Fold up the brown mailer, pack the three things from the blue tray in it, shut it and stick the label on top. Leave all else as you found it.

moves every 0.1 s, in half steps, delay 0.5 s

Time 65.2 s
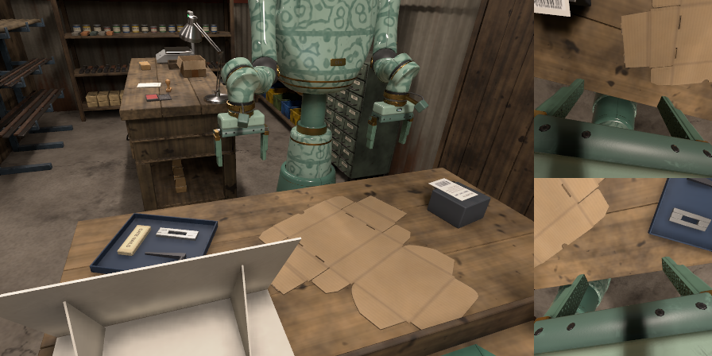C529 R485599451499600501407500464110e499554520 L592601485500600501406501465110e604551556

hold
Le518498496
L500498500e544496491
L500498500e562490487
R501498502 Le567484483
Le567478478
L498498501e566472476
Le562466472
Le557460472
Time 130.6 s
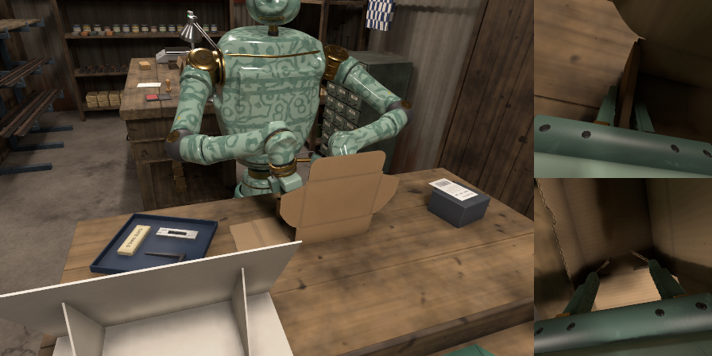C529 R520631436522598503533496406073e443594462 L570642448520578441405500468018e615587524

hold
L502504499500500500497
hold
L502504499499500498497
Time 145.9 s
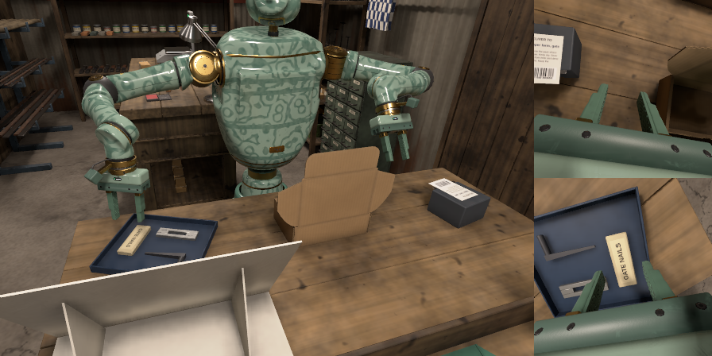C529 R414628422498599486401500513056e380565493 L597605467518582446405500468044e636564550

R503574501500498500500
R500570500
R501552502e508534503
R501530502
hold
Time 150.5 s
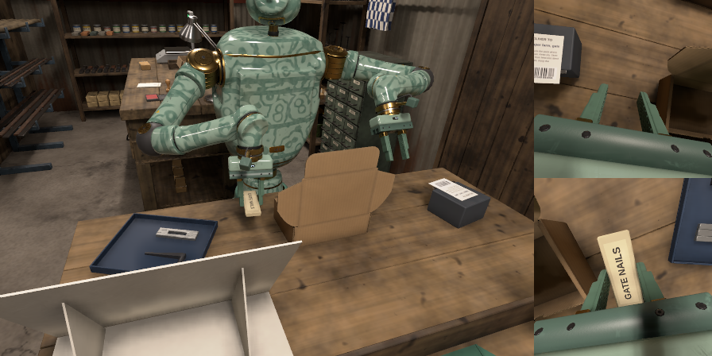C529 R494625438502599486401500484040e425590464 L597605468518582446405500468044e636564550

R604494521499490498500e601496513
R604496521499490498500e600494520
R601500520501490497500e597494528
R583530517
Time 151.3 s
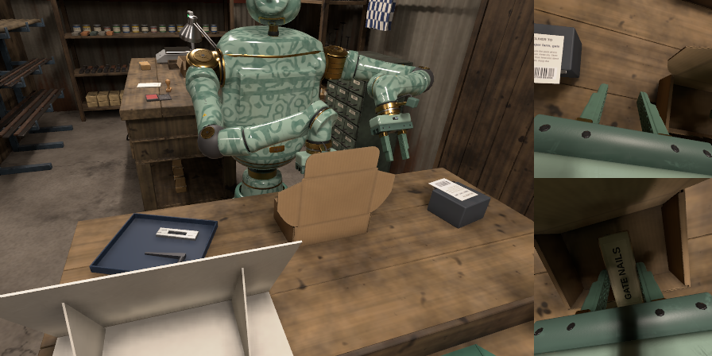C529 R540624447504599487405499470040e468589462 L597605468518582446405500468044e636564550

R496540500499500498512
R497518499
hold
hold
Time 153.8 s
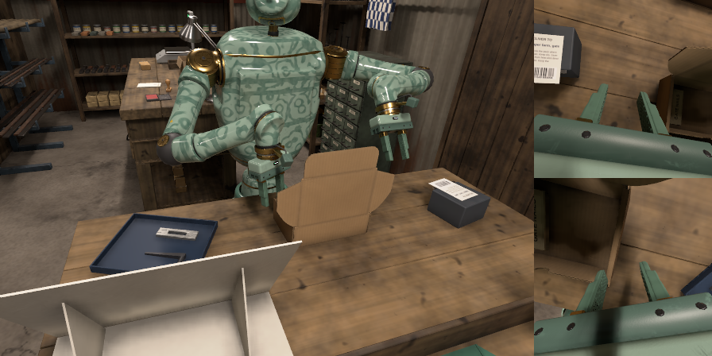C529 R504626442511599490431501427049e433598466 L597605468518582446405500468044e636564550

R399502480499470503500e442492537
R399502480500470500500e449492537
R398504479500470500500e455494536
R398502479498470501500e462492533
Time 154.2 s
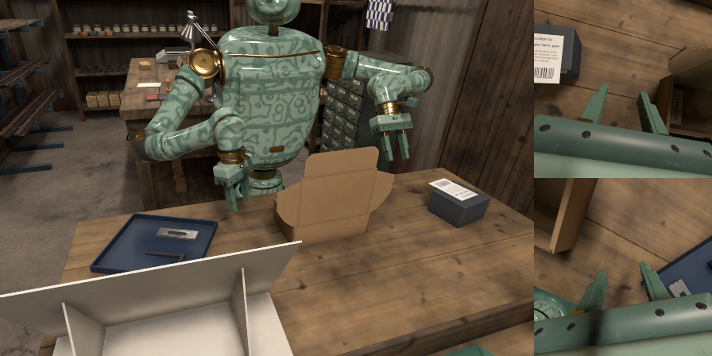C529 R482626437513599493449500414049e415599474 L597605468518582446405500468044e636564550

R406502481499472503500e470494527
R440502490499482503500
R479502497
hold
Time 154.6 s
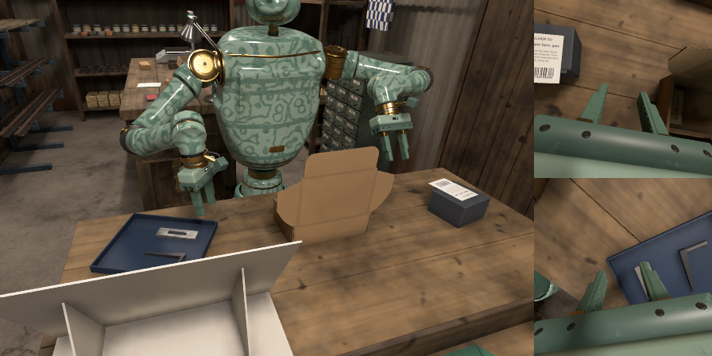C529 R460627433514599496470500405049e403597482 L597605468518582446405500468044e636564550

hold
R504528498
R505560496
R503576497
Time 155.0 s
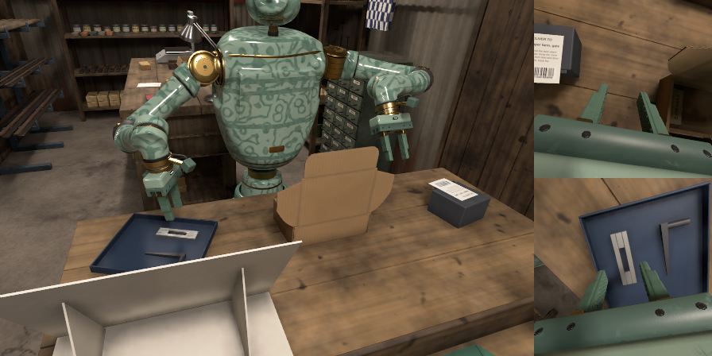C529 R441628429514599498488500401049e396596488 L597605468518582446405500468044e636564550

R501570497e535550524
R500550500e528538518
R501530502e517522512
hold
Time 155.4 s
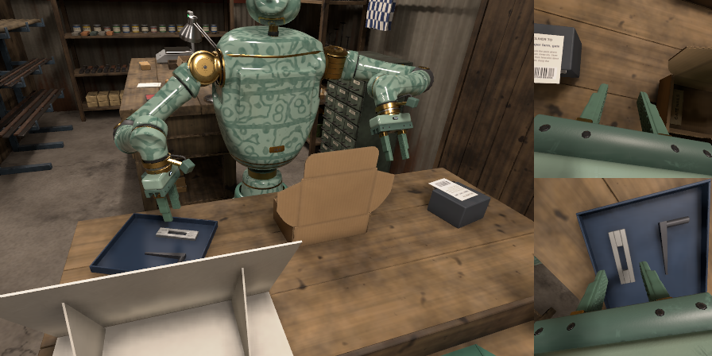C529 R441630429514599498488500401049e397598489 L597605468518582446405500468044e636564550

R500502500
hold
R500502500500500500460
R500502500500500500460
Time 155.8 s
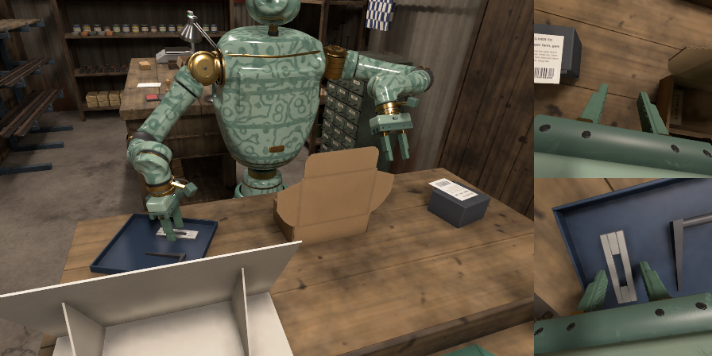C529 R441644428514599499488500401049e404608493 L597605468518582446405500468044e636564550

R499502498500500500468
hold
hold
R500502500
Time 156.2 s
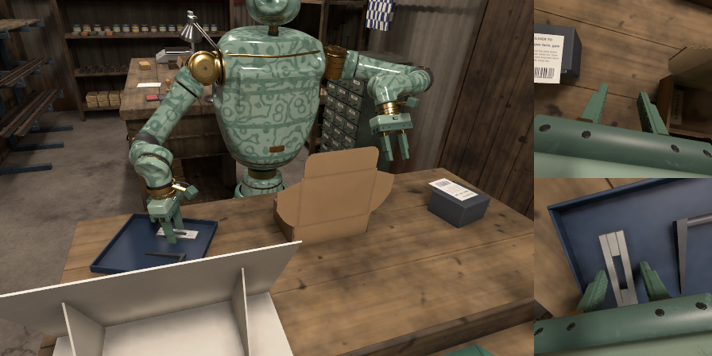C529 R442646429513599498488500401046e405609493 L597605468518582446405500468044e636564550

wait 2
R507458506500504500500
R516416510500510500500
R537406518499516498500e468444468
R559424524501524497500e489456466
R585454523502532499500e512474459
R601478518502536499500e536492455
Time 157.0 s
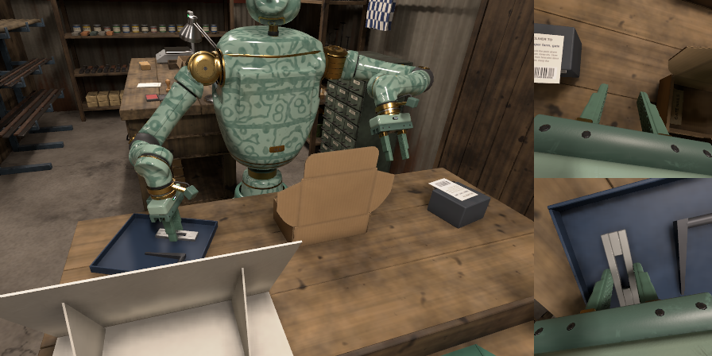C529 R442646429513599499489500401031e405608493 L597605468518582446405500468044e636564550

R609490518502536499500e554504454
R611490517499538498500e562502452
R611490517499538498500e569502453
R610492515499536498500e576500454
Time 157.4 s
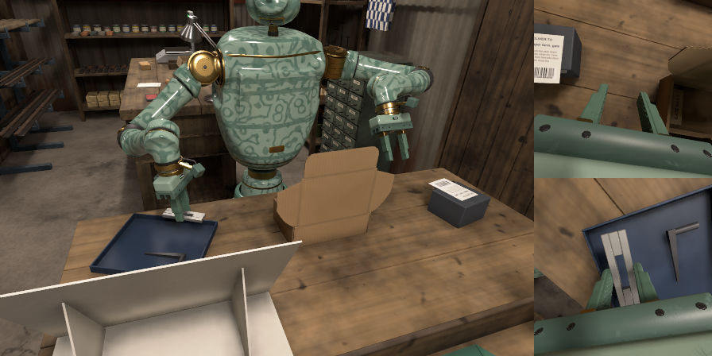C529 R449630432513599497477500403031e399599487 L597605468518582446405500468044e636564550

R610492515500536500500e583496455
R610492515500538500500e587494460
R611492517501538497500e592490465
R609492518499536498500e594488470
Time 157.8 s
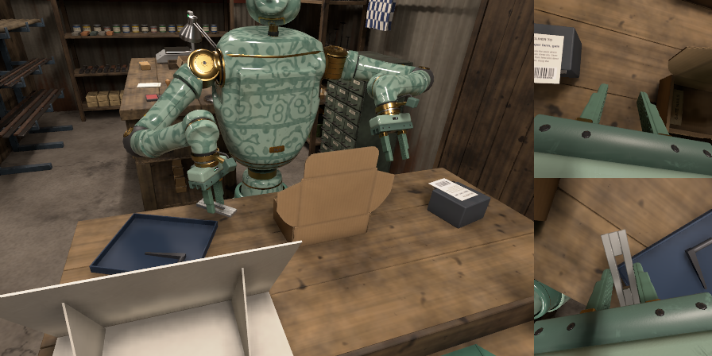C529 R471627435512599493451500413031e409598477 L597605468518582446405500468044e636564550

R609492516499536498500e598486475
R609492516499538498500e603484484
R609492518502538499500e606480491
R607496517500534500500e604482501
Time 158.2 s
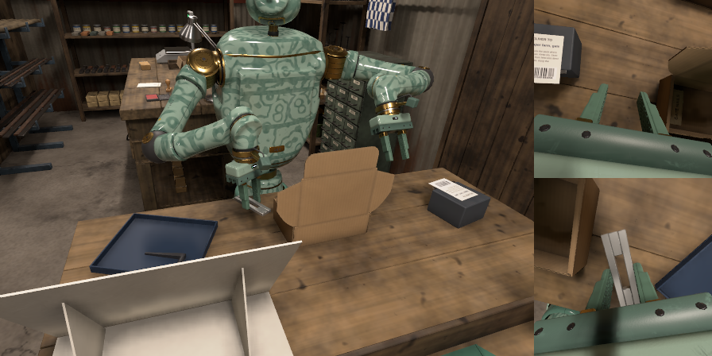C529 R495626438509599490429499429031e427597467 L597605468518582446405500468044e636564550

R590526514499522498500
R565560512499510498500
R535588508
R511598504
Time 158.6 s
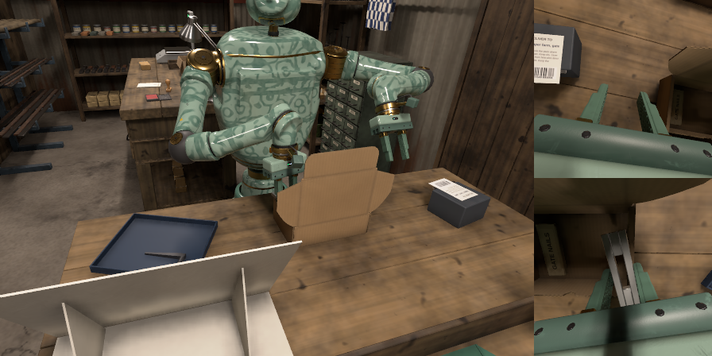C529 R519625441506599488413499451031e448594462 L597605468518582446405500468044e636564550

R499574503
R496542502499500498512
R497516499
hold
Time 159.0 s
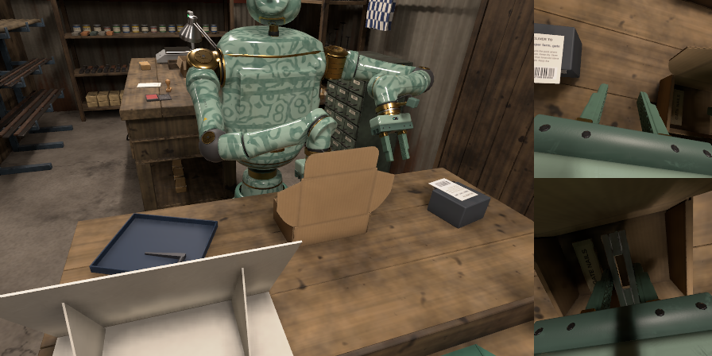C529 R538630444504599487406499467031e467595465 L598605468518582446405500468044e636564550

hold
hold
hold
R496462502
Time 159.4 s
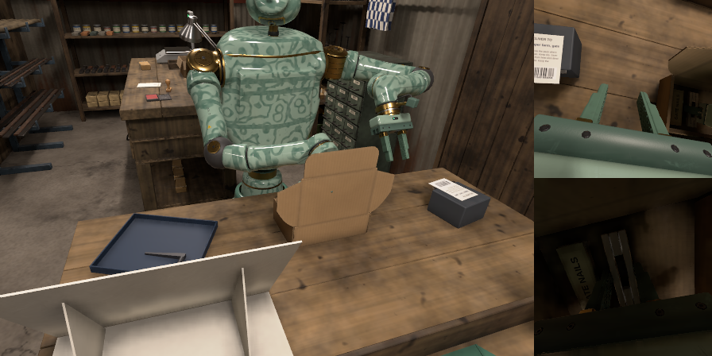C529 R539646444504599487405500467043e468602470 L597605468518582446405500468044e636564550

R495420502
R485398507
R470404511500496500483
R442438498500486500500
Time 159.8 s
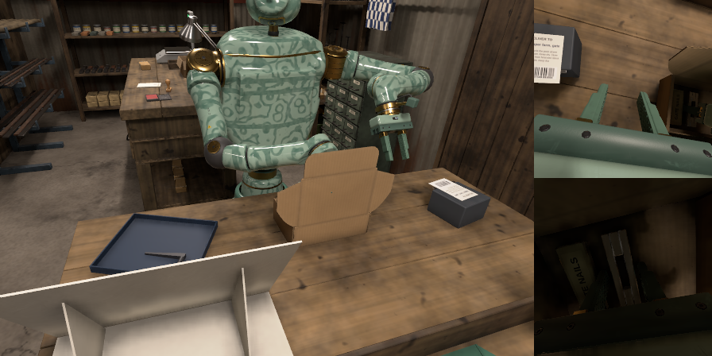C529 R539646444504599486405500467043e468602470 L597605468518582446405500468044e636564550

R416476479503476501500e424502487
R400498469503470501500
R397502468501466502500
R397502468500466500500
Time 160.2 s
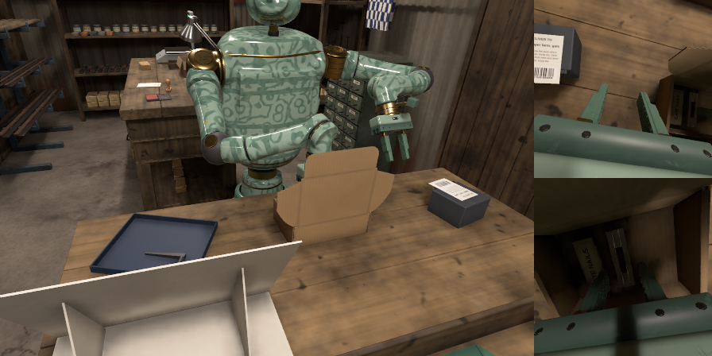C529 R537630445505599486405500467038e467596466 L597605468518582446405500468044e636564550

R399502467500466500500e413516518
R399502467501466502500e422514522
R399502467501468502500e426510525
R399502467498468501500e428506526
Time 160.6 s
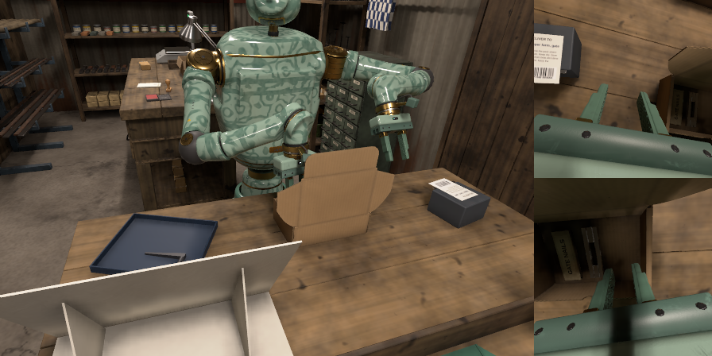C529 R520625441507599488413500451026e452595462 L597605467518582446405500468044e636564550

R399502467498468501500e435504525
R403502461498468501500e447502524
R408504452501468502500e461502520
R409504449501468502500e473502517
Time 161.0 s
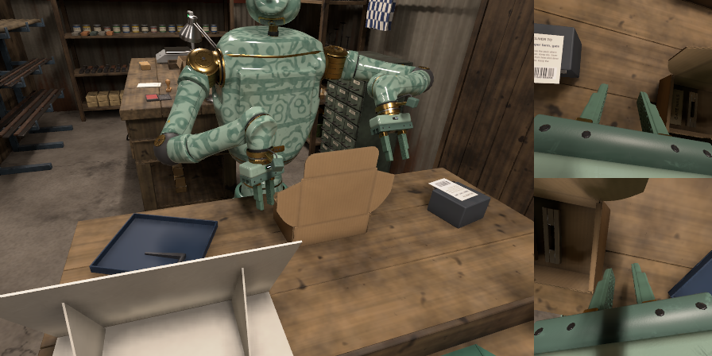C529 R499625434510599490428500431026e434598466 L597605468518582446405500468044e636564550

R411506449498468501500
R411506449498468501500
R411506449498468501500
R410504447498468501500e500496496
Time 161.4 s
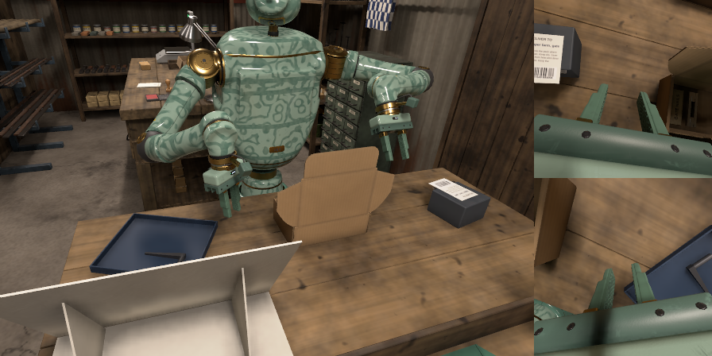C529 R478626426512599492446500416026e420599472 L597605468518582446405500468044e636564550

R417504452498470501500e507496492
R447504471498480501500
hold
hold
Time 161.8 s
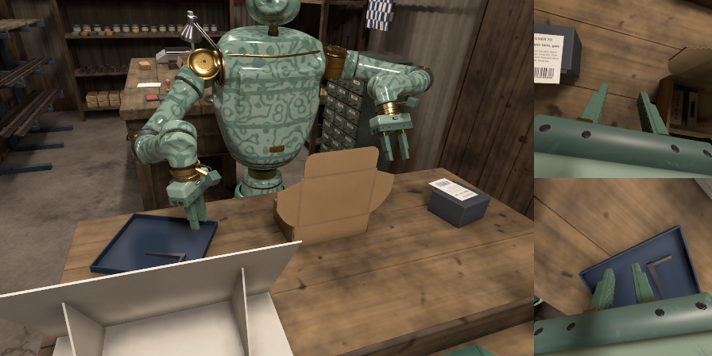C529 R458627415514599496468501405026e415599474 L597605468518582446405500468044e636564550

R503498501
hold
hold
R500498500
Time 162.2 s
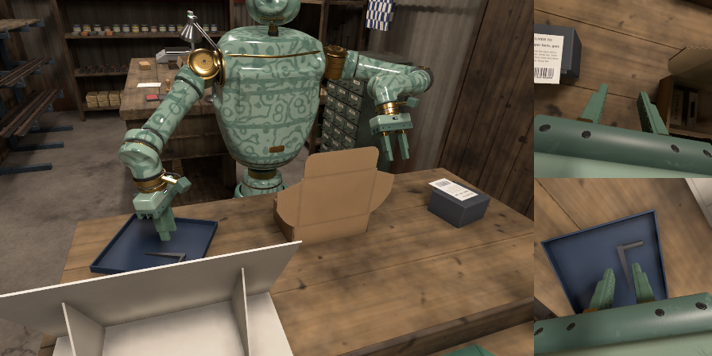C529 R444628407515599498485501401026e415598473 L597605467518582446405500468044e636564550

R499496498
hold
hold
hold
R501530502500496500500
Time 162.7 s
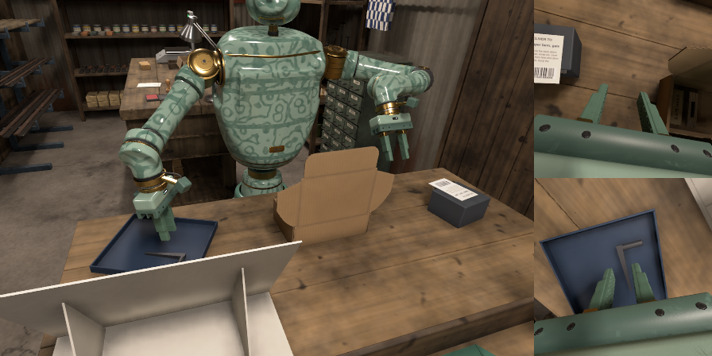C529 R444628407514599498485500401026e415598473 L597605468518582446405500468044e636564550

R501562502500494500500
R501574502500496500500
R500568500
R498550501
R498530501
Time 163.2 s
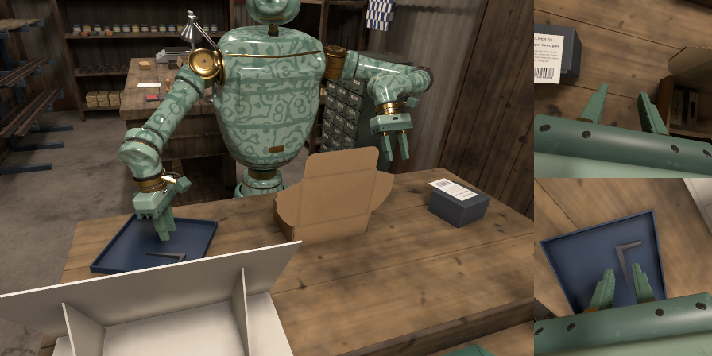C529 R444628407514599498485500401026e415597473 L597605468518582446405500468044e636564550

R501512502
R503502501
R500500500500498500500
R500500500500498500474
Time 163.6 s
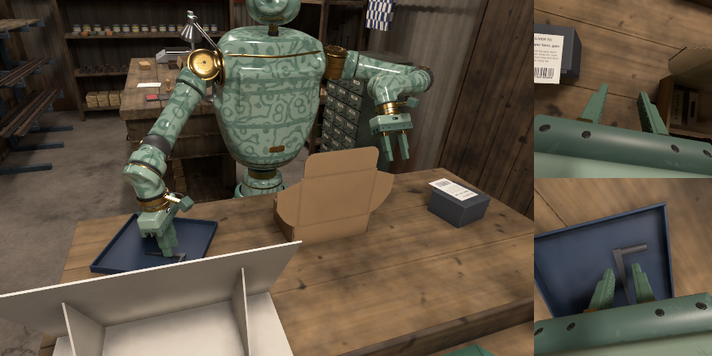C529 R444642407514599499488500401026e419604476 L597605468518582446405500468044e636564550

hold
hold
hold
hold
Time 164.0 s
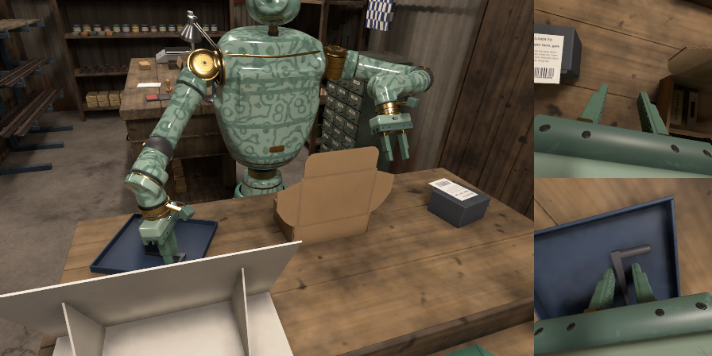C529 R444646407514599498488500401026e420605477 L597605468518582446405500468044e636564550

hold
R505458506500504500500e498494495
R514418511500508500500
R531408521500514500500
R547422531500522500500e466462487
R567450542502532499500e470466492
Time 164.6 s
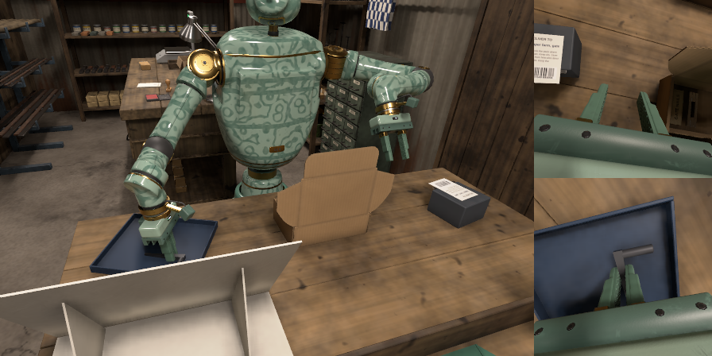C529 R444646407514599499489500401009e420605477 L597605468518582446405500468044e636564550

R584476549502536499500e487482495
R592488552502538499500e506494493
R593490554501538497500e515498489
R593490554501538497500e523498483
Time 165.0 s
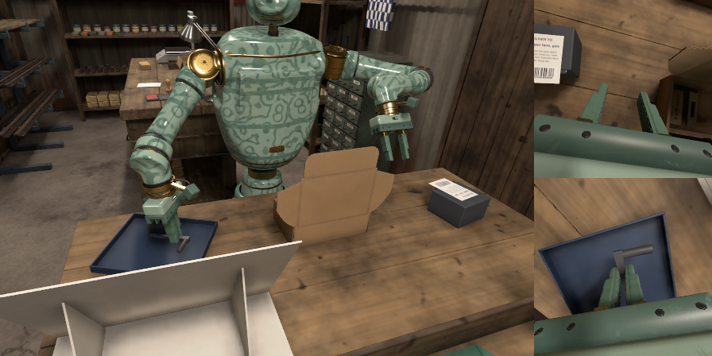C529 R449631410513599497480499402009e417602476 L597605468518582446405500468044e636564550

R594490552502540499500e534496478
R597492539502540499500e551494472
R603494528501538497500e565494468
R604496521501538497500e575492468
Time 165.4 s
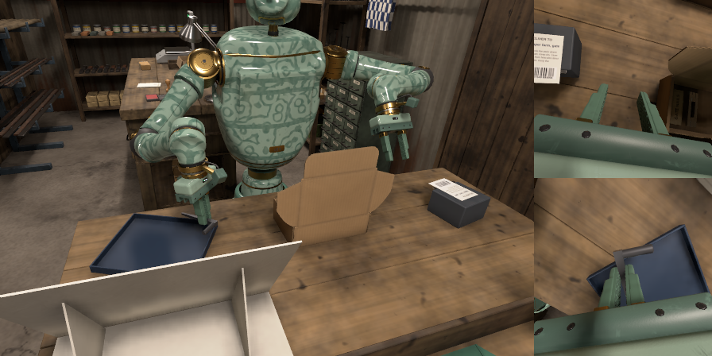C529 R466626420511599493455499411009e414598474 L597605468518582446405500468044e636564550

R602494517500538500500e582490472
R602494517500538500500e589488477
R605494518499538498500e591488483
R605496518499538498500e593486488
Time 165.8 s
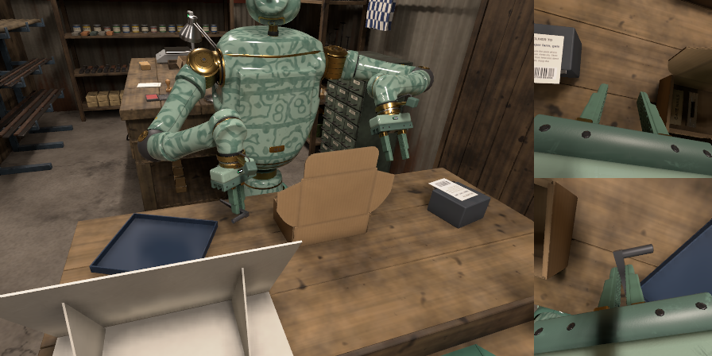C529 R487625429509599491432500427009e421597469 L597605468518582446405500468044e636564550

R600502516499534498500e592490495
R579532514499522498500
R556564512
R527588507
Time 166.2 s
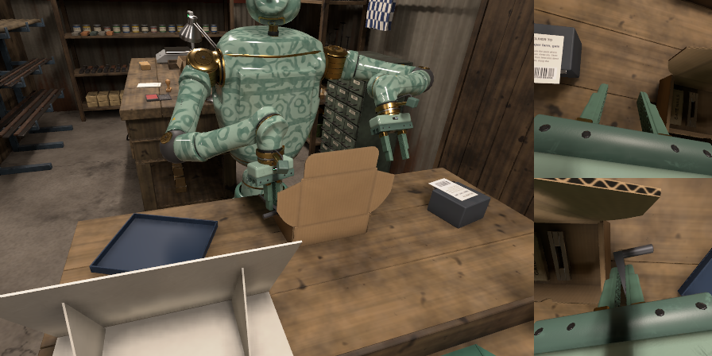C529 R509624433506599488414500449009e439594463 L597605468518582446405500468044e636564550

R507596501
R498572501
R496540500500500500512
R496516502
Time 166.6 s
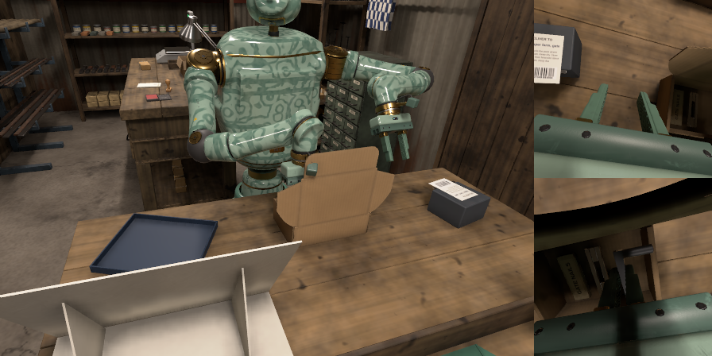C529 R528629436504599487405499467009e458593462 L597605468518582446405500468044e636564550

hold
hold
hold
hold
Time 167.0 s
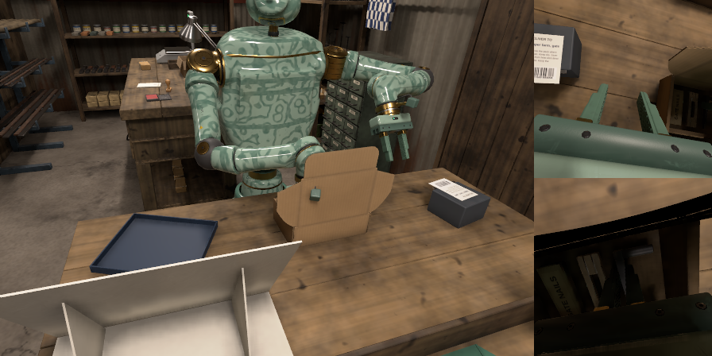C529 R531645436504599487405500467009e461602468 L597605467518582446405500468044e636564550

R496460500 L493494494500516500500
R494414501500500500529 L487488486500532500500
R484392507 L485484482500538500500
R468400517505502498500 L484486483500538500500
R443418519518516485500 L482488484500538500500
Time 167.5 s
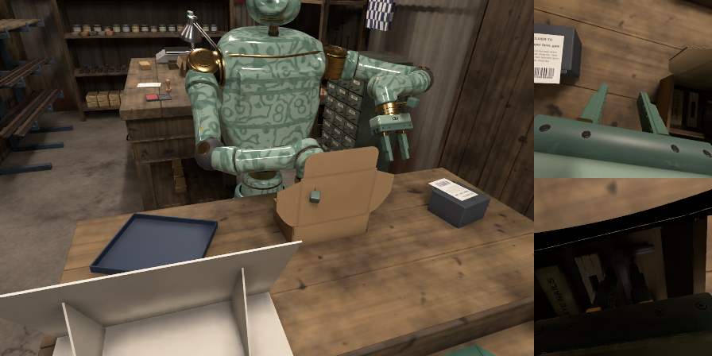C529 R531646436504599487405500468021e461602469 L597605468518582446405500468044e636564550

R421436521531532472500e395482486 L484486485499538498500
R410444519540540466500e378496503 L484486485499538498500
R413444518542540463500e381498513 L484486485500538500500
R438444509542540463500e405498517 L484486485500540500500
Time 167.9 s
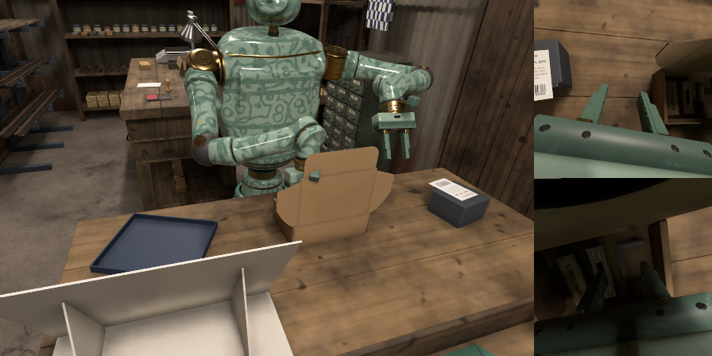C529 R529629437505599486405500468050e460597464 L595603465506582443401500490044e637564552

R464444499541540466500e433500517 L484486485500540500500
R481442491541540466500e453502517 L487486486500538500500
R488442488541540464500 L485488487500538500500
R492444482543538465500 L485486487498538501500
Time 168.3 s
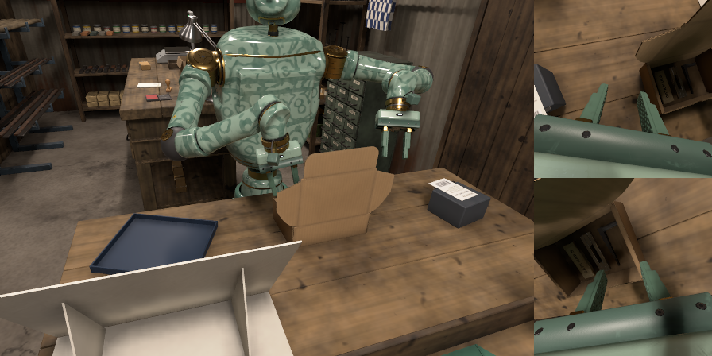C529 R513615441524597505403525493050e440592461 L592600461490582444402500518044e637564552

R495446476546536466500 L485486487498538501500
R503450468549532467500 L489490485499538498500
R508456464551528468500e507514506 L492492482499538498500
R513462457554526469500e521518502 L497496475500538500500
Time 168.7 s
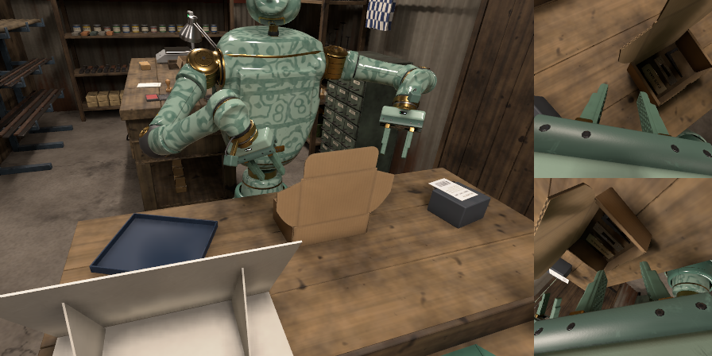C529 R506603441553583520417546531050e425592465 L588597458474582450411499545044e636564549

R518470452555522471500e530516497 L503500468500538500500
R524480447557518470500 L506504464500538500500
R530490445557516470500 L506502464499536498500
R533500452559512471500 L507502466499536498500
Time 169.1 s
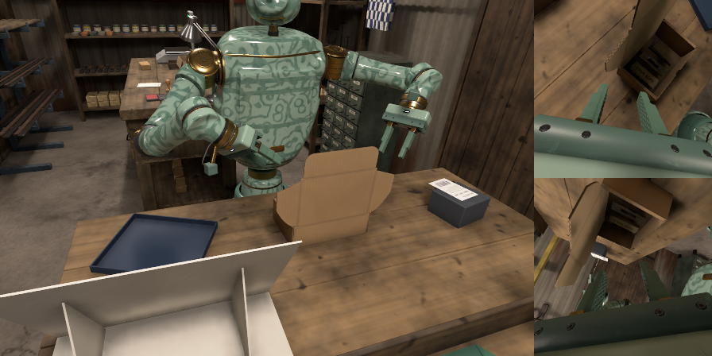C529 R506592435577557528441546566050e420593468 L586595455461582459427500569044e634565544

R535508466556506472500 L506502469499534498500
R525508482534504482500 L502502481500522500500
hold
hold
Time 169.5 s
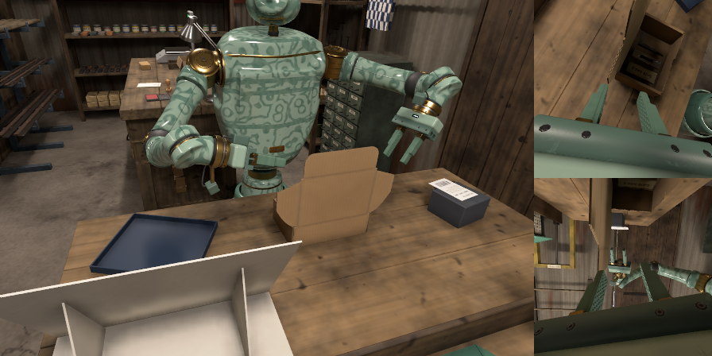C529 R510587424591525533461524589050e426596467 L586595448450582472450499586044e629566534

R499498503500500500500
hold
hold
R521498508 L487522491500502500500
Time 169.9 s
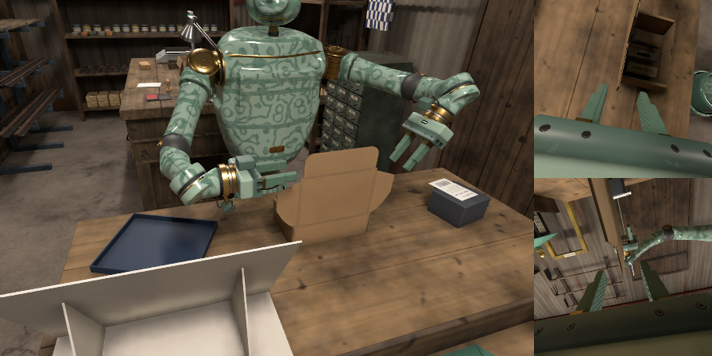C529 R516589417595500532468500595050e436599466 L587596442445582482468499595044e622565523

R544498515498502501500 L472544482
R556500516 L466556478500502500500
R551500514500504500460 L469550479500502500460
R531498510500502500460 L479530488499502498460
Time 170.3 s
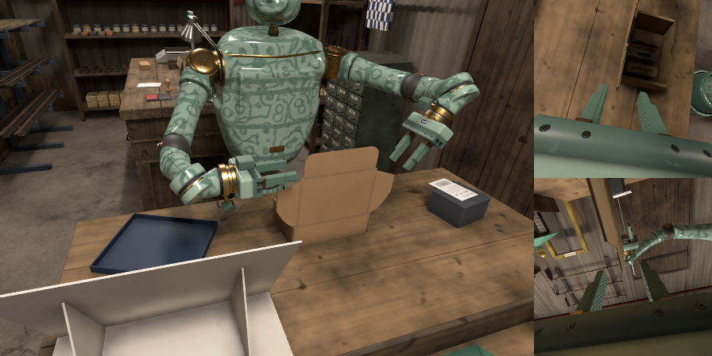C529 R516588418595500532468499595050e436599466 L587596442445582482468499595044e622565523

R509498505500500500460 L490510498499500498460
L499498503498500501486
R501498502497500497500
R498498505481502493500 L500498500
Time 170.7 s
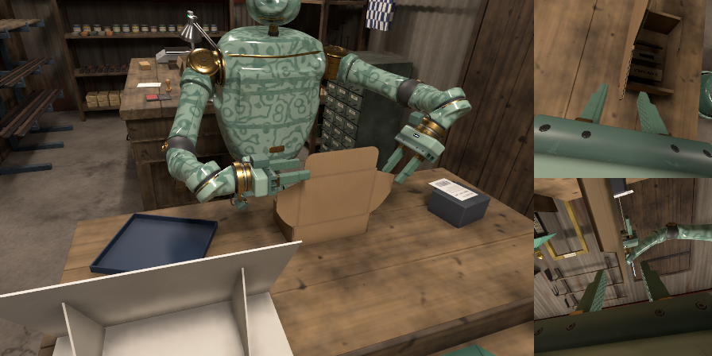C529 R525588420595500531469500595050e439600466 L582605439445582483469499595044e619569520

R496500511464502488500
R495502513448500482500
R496504515437500478500e516522517
R496506515433500478500e518526520
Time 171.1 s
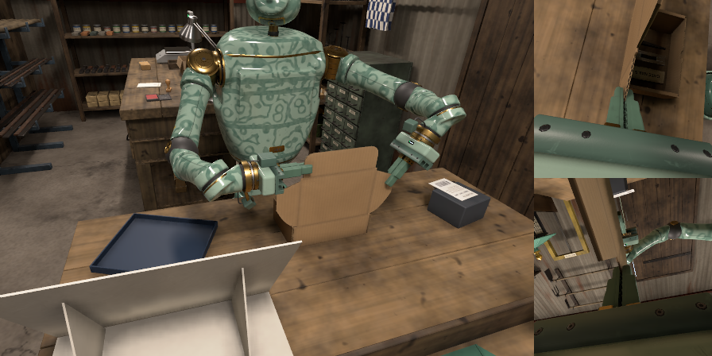C529 R527588421595501531469500595002e441601467 L580608438445582483470499595002e617571518

R496508515432500476500
R495510513432500476500
R497512512433500478500
R496512511433500478500
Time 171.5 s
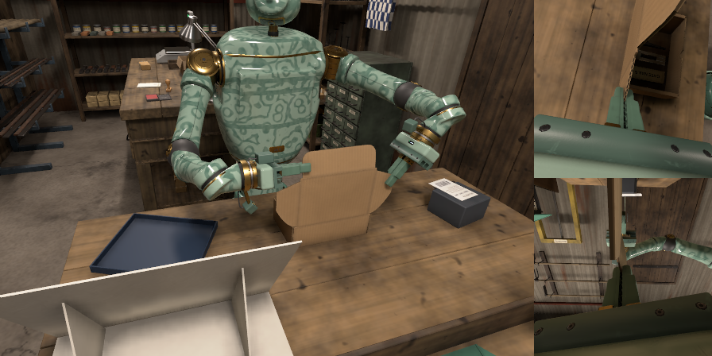C529 R527589423595500531471531591002e441603469 L580608438445582483470500595002e617571518

R497514508432500476500
R498516505432500476500
R498516505433500478500e527514516
R499516503433502478500
